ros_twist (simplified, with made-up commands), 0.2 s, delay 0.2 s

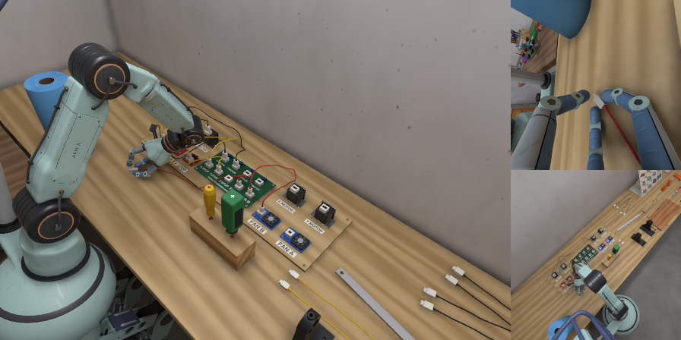R 261 118 879, -58 55 -61, 45 -41 -80, 22, tips 0 -19 147, 17 9 147, -17 9 146. Base. Camera -101 -732 1679, 55 48 -69, 68 -73 4

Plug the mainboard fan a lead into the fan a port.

twist: {linear: {x: -0.001, y: 0.000, z: -0.009}, angular: {x: 0.00, y: 0.00, z: 0.00}}
gripper: {position: 0.012}
thumb: {thumb_x: 0.000, thumb_y: 0.005, thumb_z: 0.000}
index: {index_x: 0.000, index_y: 0.000, index_z: 0.000}
middle: {middle_x: 0.000, middle_y: 0.000, middle_z: 0.000}
cmd_vel: {linear: {x: 0.000, y: 0.000}, angular: {z: 0.00}}
